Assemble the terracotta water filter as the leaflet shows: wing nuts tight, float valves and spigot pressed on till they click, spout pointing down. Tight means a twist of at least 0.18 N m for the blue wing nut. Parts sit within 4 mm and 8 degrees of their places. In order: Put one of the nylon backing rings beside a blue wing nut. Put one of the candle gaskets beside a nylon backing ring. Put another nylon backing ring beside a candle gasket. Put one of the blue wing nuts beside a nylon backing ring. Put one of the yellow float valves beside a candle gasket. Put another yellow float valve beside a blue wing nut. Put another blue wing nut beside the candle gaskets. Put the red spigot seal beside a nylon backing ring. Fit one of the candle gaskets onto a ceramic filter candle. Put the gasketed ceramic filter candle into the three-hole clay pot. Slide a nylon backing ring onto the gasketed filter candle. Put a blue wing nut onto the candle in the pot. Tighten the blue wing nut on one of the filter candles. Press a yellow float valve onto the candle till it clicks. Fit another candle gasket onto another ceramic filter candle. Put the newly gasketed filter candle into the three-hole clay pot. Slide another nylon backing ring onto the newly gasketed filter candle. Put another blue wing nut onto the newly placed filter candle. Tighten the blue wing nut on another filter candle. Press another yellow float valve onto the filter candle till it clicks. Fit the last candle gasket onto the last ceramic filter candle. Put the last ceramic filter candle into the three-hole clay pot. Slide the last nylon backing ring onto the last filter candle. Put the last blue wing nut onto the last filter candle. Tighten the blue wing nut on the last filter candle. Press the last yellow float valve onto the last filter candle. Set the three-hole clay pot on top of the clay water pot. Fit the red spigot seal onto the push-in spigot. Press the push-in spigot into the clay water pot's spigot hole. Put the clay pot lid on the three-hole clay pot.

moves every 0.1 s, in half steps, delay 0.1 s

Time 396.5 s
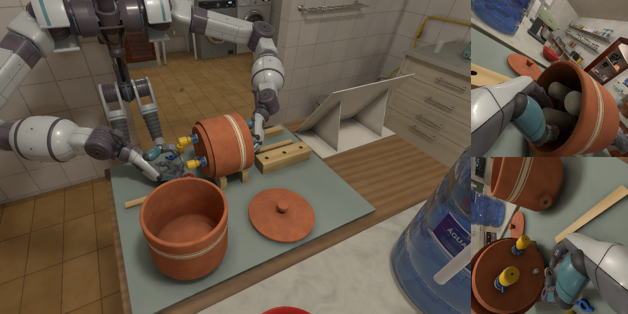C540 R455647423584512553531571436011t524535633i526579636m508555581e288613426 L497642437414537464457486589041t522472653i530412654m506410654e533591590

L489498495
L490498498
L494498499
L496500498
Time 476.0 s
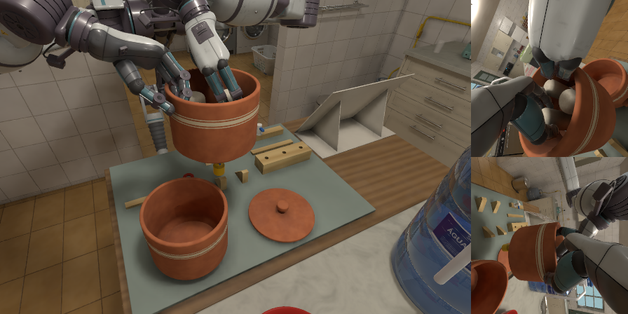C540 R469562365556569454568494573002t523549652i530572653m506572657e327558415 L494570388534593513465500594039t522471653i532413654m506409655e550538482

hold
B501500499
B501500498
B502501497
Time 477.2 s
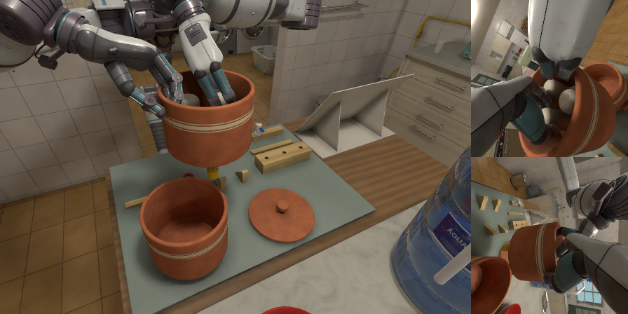C540 R465562362554569452570494571002t523549652i530572653m506572657e325558416 L491569384534593512468500595039t522471653i532413654m506409655e550538476

B505503491
B505503492
B504504491
B504503492
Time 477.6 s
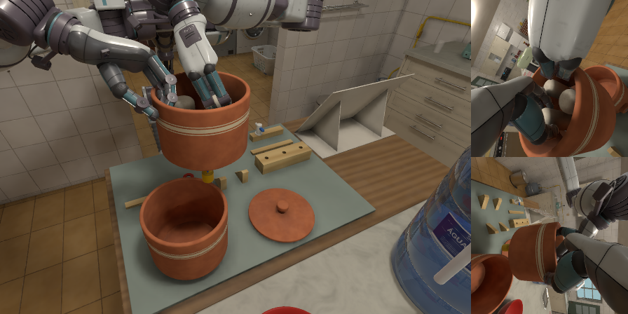C540 R462562360553569451572494569002t523549652i530572653m506572657e324558418 L489569381534593511470500595039t522471653i532413654m506409655e550538472

B504503492
B504503493
B503503493
B503502494
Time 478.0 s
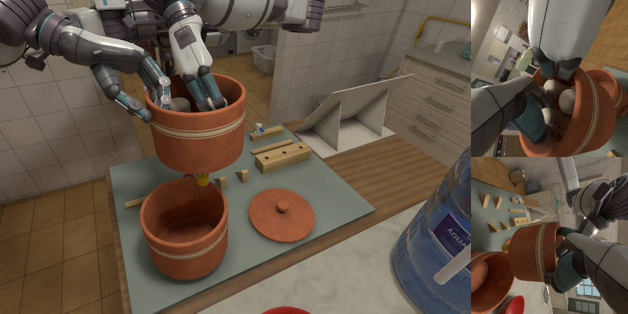C540 R460562358552569450574494568002t523549652i530572653m506572657e322558419 L487569379535593510472500596039t522471653i532413654m506409655e550538468

B503502495
B502502496
B502501497
hold
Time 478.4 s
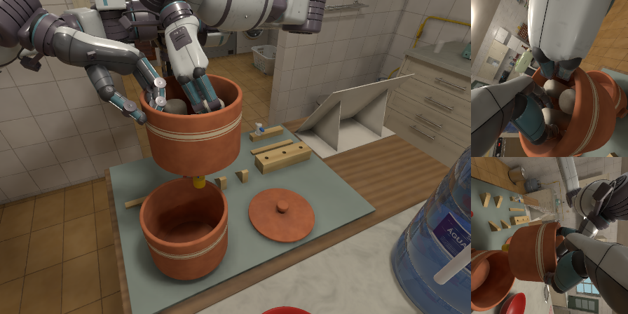C540 R458562357551569449575494566002t523549652i530572653m506572657e322558420 L485570377535593510474500596039t522471653i532413654m506409655e550538466

hold
hold
hold
hold
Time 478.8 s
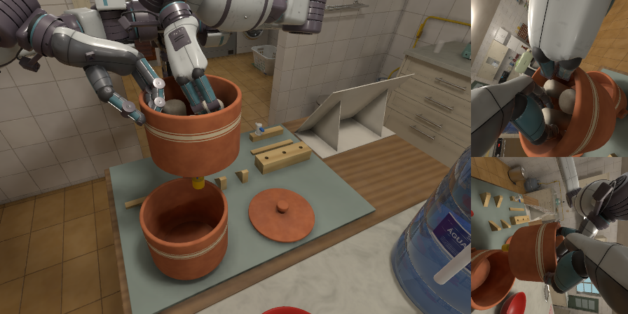C540 R457562357551569449575494566002t523549652i530572653m506572657e321558420 L485570376535593510474500597039t522471653i532413654m506409655e550539465

R498490493500494500500 L496496499500494500500e488490493
R499490478500488500500 L491496490500488500500i496518495m502516494e476476489
R499492463503480499500 L487494483503480499500e461462484
R498492454503476499500 L485492477503476499500e453450483
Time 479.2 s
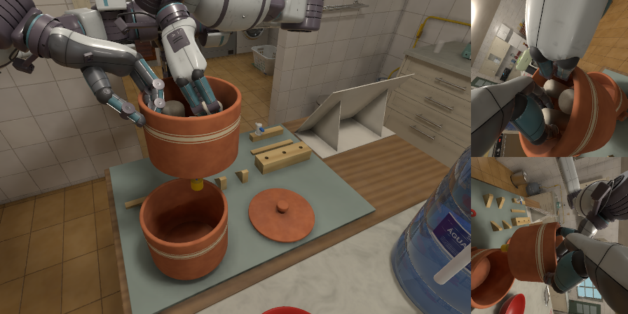C540 R458562354553570452571495570002t523549652i530572653m506572657e324558418 L484570375534593511469500595039t521471653i531413654m506409655e548537464

R499492451501474498500 L484490475503474499500
R501492449501474498500 L484492473503474499500
R500492442503476499500 L483492464503476499500
R497492433502480501500 L481492453503478499500
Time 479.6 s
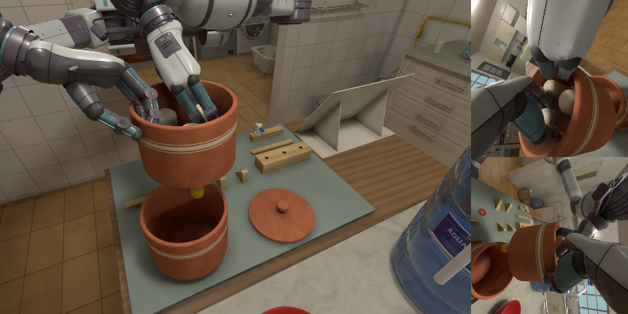C540 R459562343561570464557493582002t523549652i530572653m506572657e336559413 L480570369531593519452498588040t521471653i530413654m507409655e538531460

R489496432500488500500e568488478 L481496446503486499500e421416490
R483504441e548490486 L481506446e431424496
R481514463e524500494 L487510465t503469491i499519495m499513496e455470494
R487526484e505512498 L490530486e486520486
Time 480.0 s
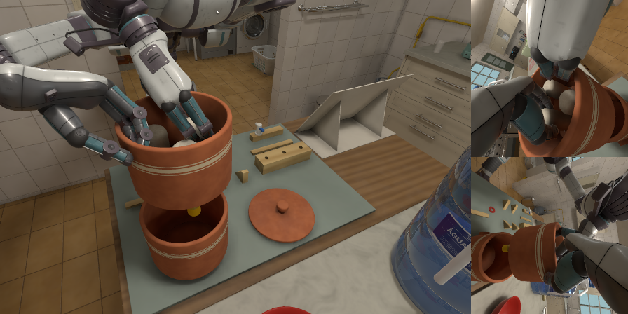C540 R458564330564571469550492586002t523549652i530572653m506572657e351558408 L477571357529593523445497583040t521471653i530413654m507409655e524521456

R495540496e493520502 L501540498e498522493
R500540500e489522502 L504542501e505522493
R497542503e489524502 L503544503e506522496
R494540504e489524502 L500540506500498500500e504522495
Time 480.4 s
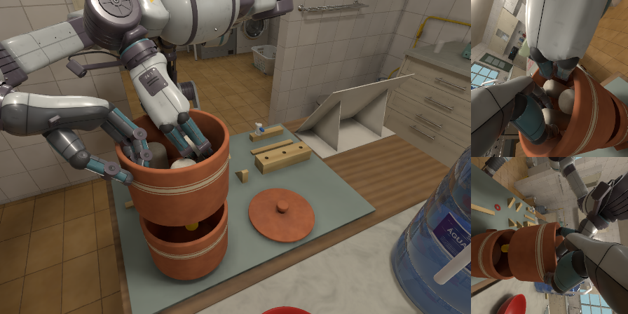C540 R457574328563571469550493586002t523549652i530572653m506572657e351562408 L477581356529593522446497584039t522471653i530413654m505409655e522526454

R494528504e490516503 L498530506e501516496
R493522506e493514502 L497524508
R496506505e496506501 L500508506
Re497502501
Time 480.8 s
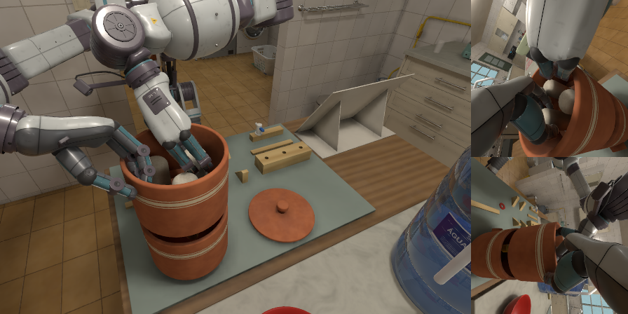C540 R457581328563571469550493586002t523549652i530572653m506572657e349566408 L476588356529593522445498584039t522471653i531413654m505409655e523530453

hold
R496490505
L500494506
hold
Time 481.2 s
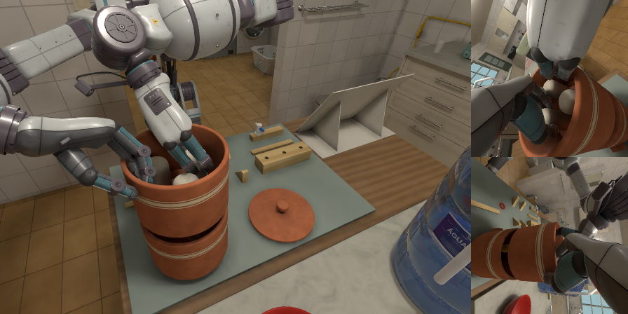C540 R457581328563571469550493586002t523549652i530572653m506572657e349566408 L476589356529593522445498584039t522471653i531413654m505409655e523530453

hold
Lt501470491m502513496
hold
R496492505501500498500 L500492506
R497496503 L500496506
R497502503 L499500504503498499500
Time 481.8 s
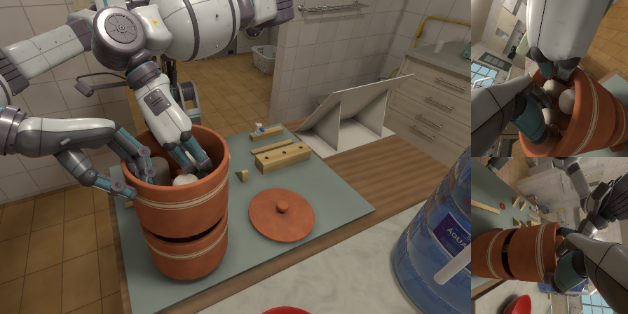C540 R457582328564571469550493586002t523549652i530572653m506572657e349566408 L476589356529593522445498584040t522471653i531413654m506409655e523530453

R496502501501498498500 L499502504
R495504502t504526488i500488495m501481490 L499504504503498499500
R497506503 L498506506
R496510505e496506501 L500510506
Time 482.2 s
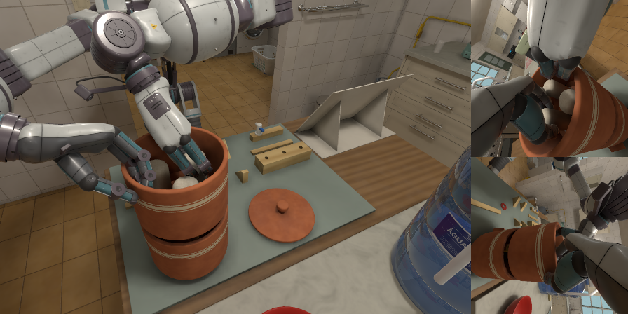C540 R457584328564571470549492587002t523549652i530572653m506572657e350568408 L476591356529593523445497583040t522471653i531413654m506409655e523531452

R496508505501500498500e496504501 L500510506
R496510505e496506501 L501510504
R496508505e496506501 L501510504
R496508505e498508499 L501508504
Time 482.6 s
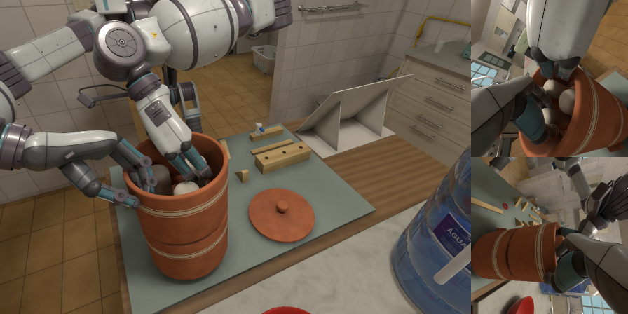C540 R457588328564571471549492587002t523549652i530572653m507572657e350569408 L476594356529593523445497583040t522471653i531413654m506409655e523534451

R496506505e498506499 L500506506
R496504505e497506501 L500506506
Re498504499
hold
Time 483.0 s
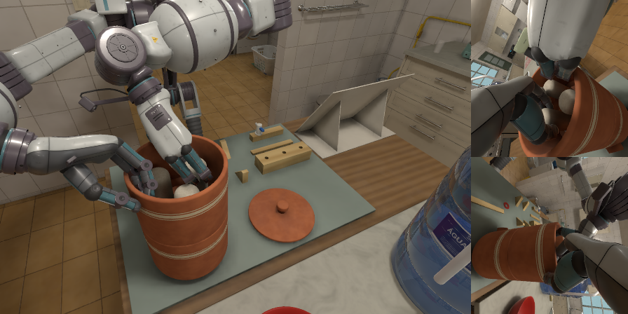C540 R457589328564570470549492587002t523549652i530572653m507572657e349570408 L476596356530593523445497583039t521471653i531413654m506408655e523534451

R499504502
R497492501500500500500 L500498500500500500500
hold
hold
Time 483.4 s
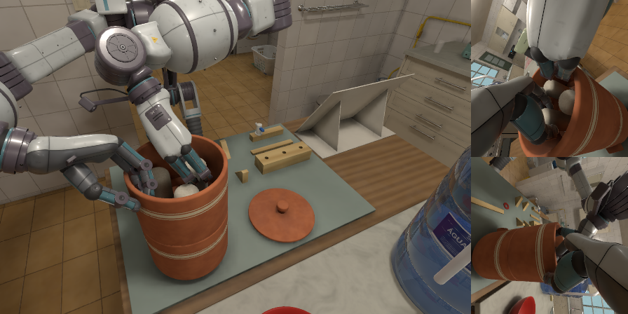C540 R456589328564571470549492587002t523549652i530572653m507572657e349570408 L476596356530593522445498583039t521471653i531413654m506409655e523535451

hold
hold
R497490503500500500500 L499498502500500500500
hold
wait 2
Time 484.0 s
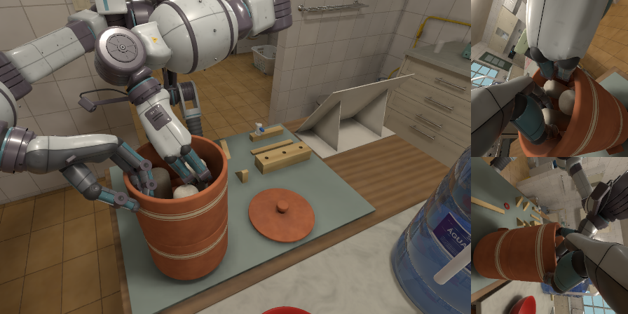C540 R456589328563571470550492587002t524549652i530572653m507572657e349570408 L476596355530593522445498583039t521471653i531413654m506409655e523534451

R501498504t503523490i499489496m500483492 Lt501473492i498517496m501512497
Rt501511496i499495498m500492497 Lt500487497i499508498m501506498
Rt500499500i500501500m501500500 Lt500501500i500501500m500501500
Rm500501500 Li500499500m500499500
Ri501501500 Lt500501500
Rt500500499i500501500m500501500 Li500499500m500499500
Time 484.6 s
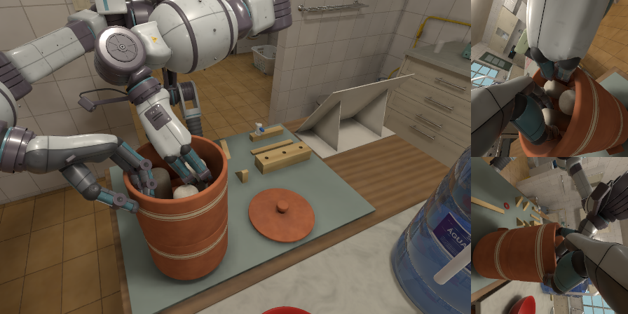C540 R456589328564571470550492586006t524546652i530573653m507573657e349570408 L476596355530593522445498583044t521473653i531411654m506406655e523534451

Rt500499499i500502500m500502499 Lt500501500i500499500m500499500
Rt500494500i500507501m500506499 Lt500503500i499498500m500498500
Rt499488501i500512501m499510498 Lm500498499
Rt498484501i500514501m499511498 Li499498500
R500500500t498489501
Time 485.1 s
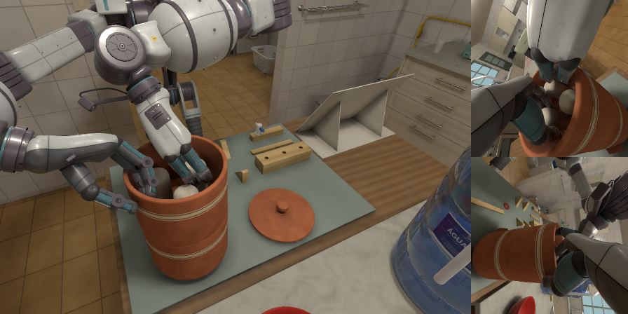C540 R456589328564571470549492587018t523541652i531580654m507579656e349570408 L476596356530593522445498583048t521475653i531409655m506405655e523534451

Rt499495501 Li500500499m500501500
Ri499500500m500501500 Lm500502500
Lm500503501
Ri500498500
Ri500497500 Lm500502500
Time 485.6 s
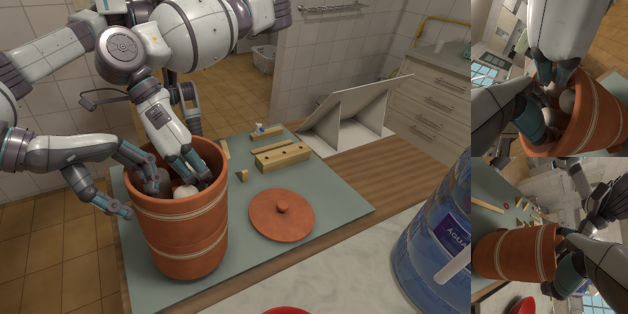C540 R456589328564571470549492587036t522531653i530588654m506586654e349570408 L476596356530593522445498583049t521476653i531408654m506405655e523535451

Lm500502500
R500494500501500498500 L499490502503500499500m500503499
R503486499 L501478503504498499500
R502470501 L501464504i500501501
R502456501 L499456504i500502501
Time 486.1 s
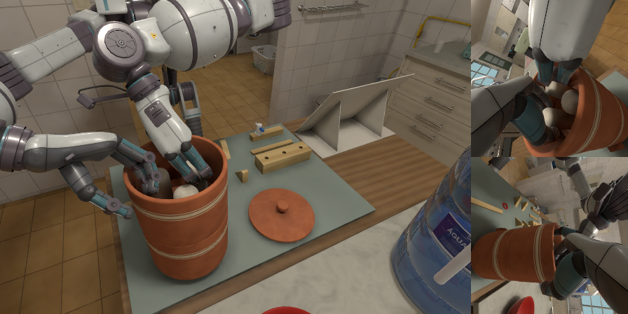C540 R457587328565570470549491587035t522531653i530586654m506586654e350570408 L476593356530592524444497583048t521476653i531407654m506407655e522534451

R499452502 L501446503
R499460502e507488498 L500438500m500499500e493466508
R498476499e501484498 L501442498t500501500m500499500
L498454499i499499500
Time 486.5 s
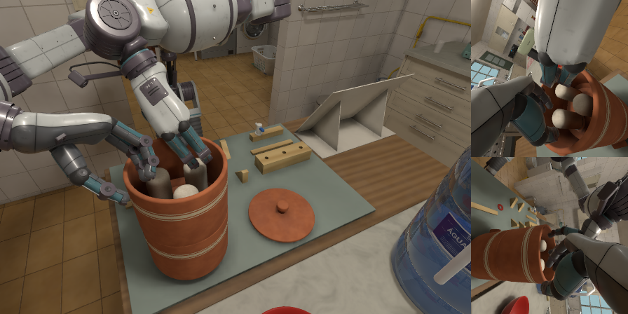C540 R457578329565570470549491587035t522531653i530586654m506586654e351567408 L476582356530593524444497583047t521476653i531409655m506408654e521529452

L500476500
hold
hold
L500500500
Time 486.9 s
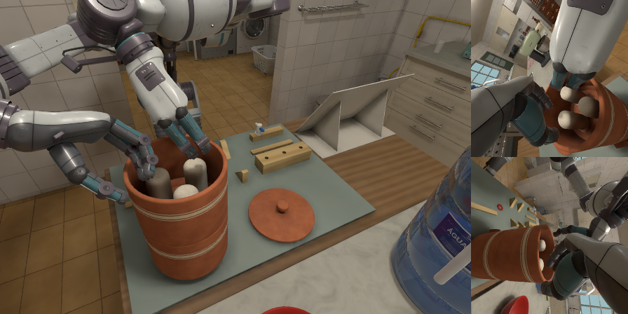C540 R456578328565570470549491587035t522531653i530586654m506586654e351565407 L476577356530592524444497583048t521477653i530408655m506408654e520526453

hold
Rt500498500i500503501m500498499
Rt499487502i498516503m500485490
Rt499471502i495527503m501470467
Rt500463499i493536498m502472451
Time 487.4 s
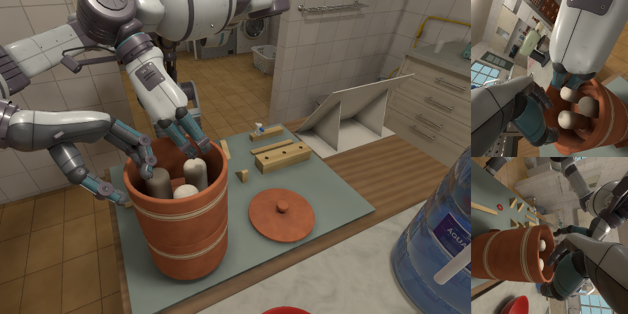C540 R456578328565570470549491587042t521524655i529595657m506577649e351565407 L476577356530592524444497583048t521477653i530408655m506408654e520526453

Rt501470497i494526496m502484453
Rt501481496i496517495m501499473
Rm501500488
Rm500500495
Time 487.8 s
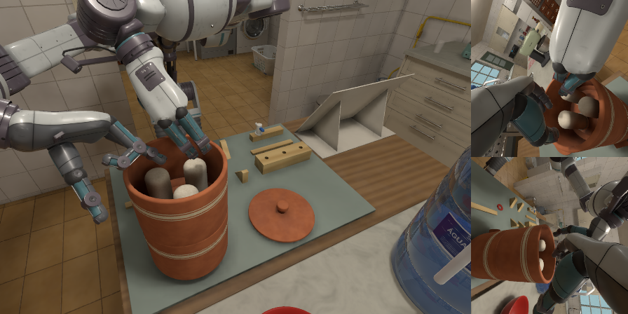C540 R457578328565570470549491587082t522489653i522627653m508555597e351565407 L476577356530592524444497583048t521477653i530408655m506408654e520526453

Ri500501500
L504500495497502501500t500502500i500497500m500498500
L516496485489502500500t500504500i500495500m500496500
L531492469480504501500i500496500
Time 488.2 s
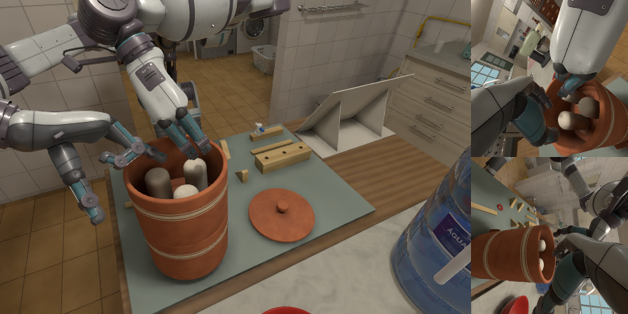C540 R456578328565570470549491587085t522486652i522630653m508555593e351565407 L476577355530593523445498583050t521477653i530407655m506407654e521526453

L544488454471508504500e543500516
L552488445464510504500e557504525
L559484443460512505500e561502526
R497500508502502501500t500507502i500491502 L556484446460514505500
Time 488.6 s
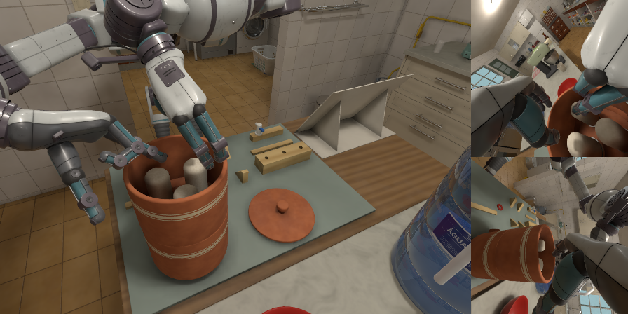C540 R457578328565570470549491587085t522486652i522629653m508555593e351565408 L485575345529596501449514585056t521480653i530404655m506404655e528526456

R491490524506508500500t500511502i500488502 L553474449459516506500
R482490549512516502500t500513501i500486501 L548476456462518505500
R473486573516526502500t500512500i500489500e403504533 L543472463464520506500
R468484588521530501500t500509500i500489500e391500543 L539470469464522506500
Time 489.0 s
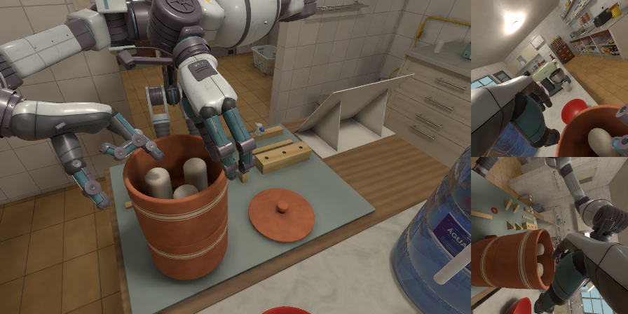C540 R454577335561573469556487582066t522498654i522615655m508555593e344566409 L496570333524593474457535583056t521480653i530404655m506404655e541529462

R469488595525532501500t500509500i500490499e393500548 L535472479466524505500
R476494594525532501500t500509499i500489493e406498549 L533472484466526505500
R483506592525532501500t500510494i501489487e414496549 L531476492468530505500
R489514590525532503500t501510489i503490483e423492548 L526478499473532505500
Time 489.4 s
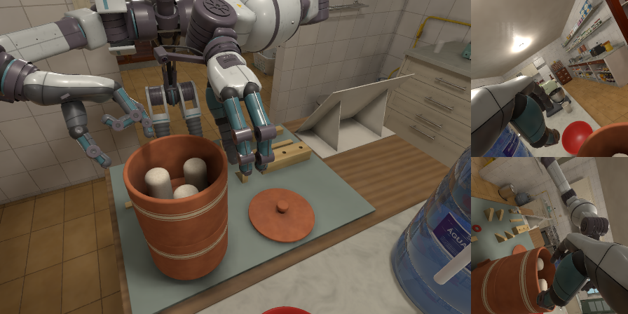C540 R448575353552579468574477563047t522510653i522601651m508555593e323565419 L502564328515585450470552580056t521480653i530404655m506404655e554533469

R494526587525532503500t502510484i501497492e432492546 L519488511475534504500
R500534583522532504500t501506489i501497493 L513488522477536504500
R504544576522534504500t501505490 L507494532482538504500
R510556572521534506500t500503499i501497499 L506502543486538503500e559532560
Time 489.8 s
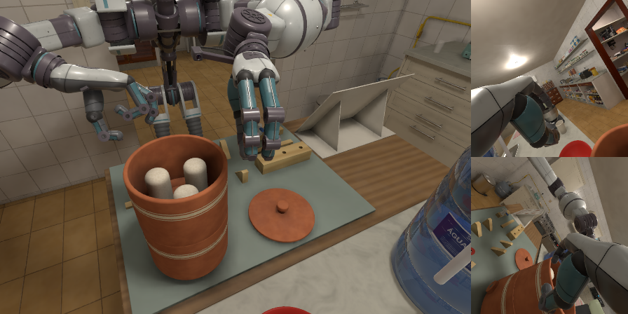C540 R447581370542586469587472539032t524521638i524593637m508555593e309563428 L505560330500576435487565575056t521480653i530404655m506404655e567540480

R512566566521534506500t500499500i500500499 L502510554489540502500e557522566
R515572563521534508500t500501500 L500516564490542503500e554514569
R518576562521534508500t500504499i500496498m500500498 L499522574495542502500e550506572
R520580561520534509500t500500499i500501500m500500499 L498532582500542500500
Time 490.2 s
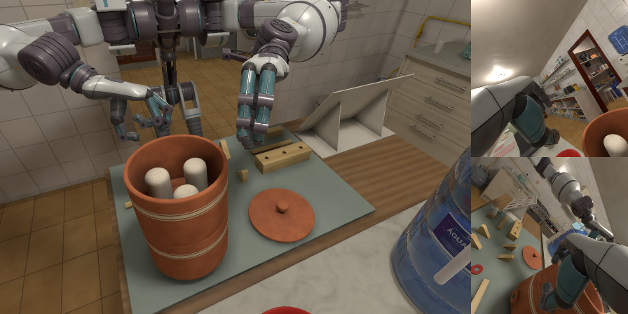C540 R449595384530592474595473512030t524523636i524592635m508555593e303562432 L505562342481571432507570571056t521480653i530404655m506404655e578544492

R520584556520534509500t500499499i500501500m500500501 L497540589504542499500
R523586553520534509500t501499497i500502500m500500501e516508485 L496542592507540498500
R523590553520534509500t500500498e525516479 L497546595510538497500
R523592553519534511500e533524474 L499548596512536496500
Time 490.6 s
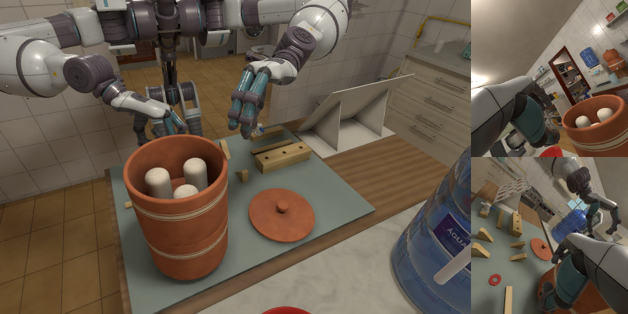C540 R453613396518597482597480485029t524524634i525592635m508555593e305563431 L503570360465572440527569567056t521480653i530404655m506404655e586540507

R524594551519536511500e541536470 L503550597516532497500
R525594549517536511500e548542468 L506550596517530495500
R525594549517534511500e552548468 L506552594517528494500e487428536
R523592547517532511500e554550469 L509550593517528494500e495450532
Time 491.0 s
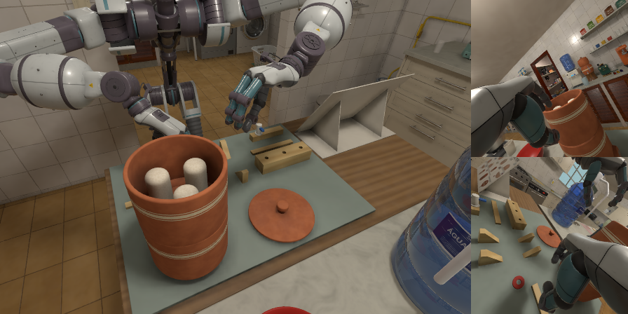C540 R457632407507599492591491459029t524524634i525592635m508555593e313569425 L504580380456578455543562565056t521480653i530404655m506404655e586524517

R520584537514526509500e549546475 L511550593519526494500e502474535
R514572526508518507500e538540484 L511548593520526492500e508488537
R507558515505510504500e522532493 L513552594520524492500e512500536
R502542507 L513548594520522492500e515508540
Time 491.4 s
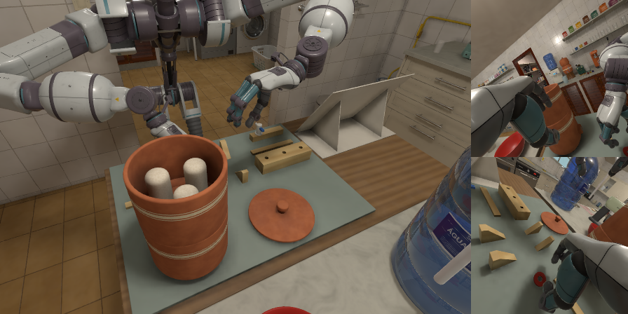C540 R460649415500600500583500444029t524524634i525592635m508555593e323579420 L506591400453584472557553563056t521480653i530404655m506404655e587519525

R500522500 L515546593521522490500e517514540
L517548593521522490500e519524541
L520548592521520490500e520530544
L521546595522518491500e521538546
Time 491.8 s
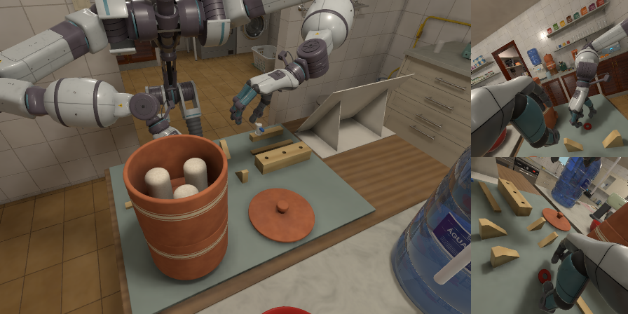C540 R460653415500600501583500444029t524524634i525592635m508555593e324582420 L509601420456589490569541560056t521480653i530404655m506404655e591523534

L523544594523518489500e521542546
L523542594521518489500e520546545
L523542594521518489500e519550547
L525542594524518487500e519560547
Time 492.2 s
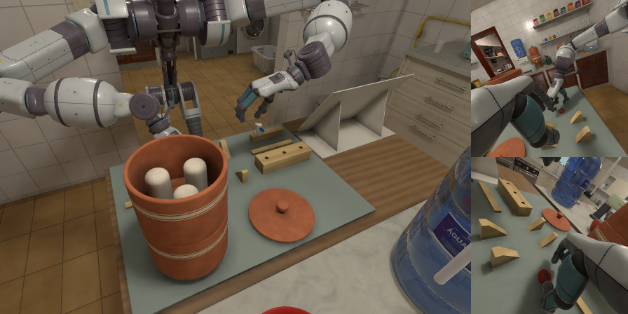C540 R460653415500600501583500444029t524524634i525592635m508555593e324582420 L514610440462592507578528556056t521480653i530404655m506404655e596532545

L530540594524516487500e516564549
L531538595524516487500e514562550
L532536595524514487500e510556548
L531536590523514485500e506538543
